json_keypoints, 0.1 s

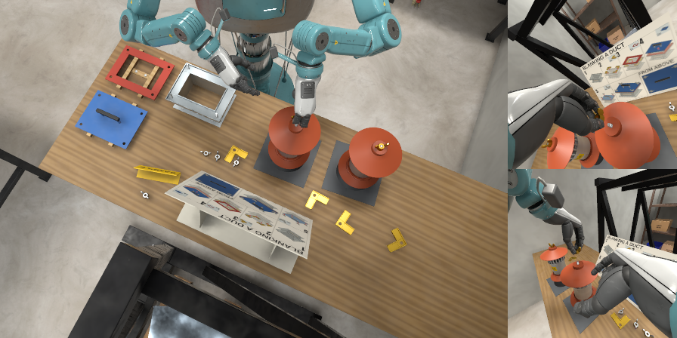R 416 4 329, -11 70 -70, 98 19 3, 43, tips 15 7 125, 15 87 126, 6 43 74. L 523 128 333, 0 0 -100, -100 -8 0, 9, tips 16 -33 125, 24 -57 125, 6 -56 126. Base. Camera 940 11 1251, -28 0 -96, -2 100 1
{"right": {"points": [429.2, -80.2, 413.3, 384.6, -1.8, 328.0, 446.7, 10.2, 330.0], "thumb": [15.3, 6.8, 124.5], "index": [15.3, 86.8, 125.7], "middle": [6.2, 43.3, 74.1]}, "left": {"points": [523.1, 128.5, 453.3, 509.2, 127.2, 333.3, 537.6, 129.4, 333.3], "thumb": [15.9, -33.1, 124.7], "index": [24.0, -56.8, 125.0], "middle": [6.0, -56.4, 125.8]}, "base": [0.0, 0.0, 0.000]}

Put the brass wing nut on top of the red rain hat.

{"right": {"points": [433.5, -67.8, 398.5, 405.6, 22.2, 318.8, 462.6, 24.4, 321.9], "thumb": [15.3, 12.6, 124.5], "index": [15.2, 82.6, 125.7], "middle": [6.2, 44.3, 74.2]}, "left": {"points": [522.1, 130.5, 430.1, 512.5, 128.8, 310.1, 532.2, 131.7, 310.2], "thumb": [15.2, -42.9, 122.1], "index": [23.0, -52.4, 123.5], "middle": [5.7, -49.6, 122.6]}}
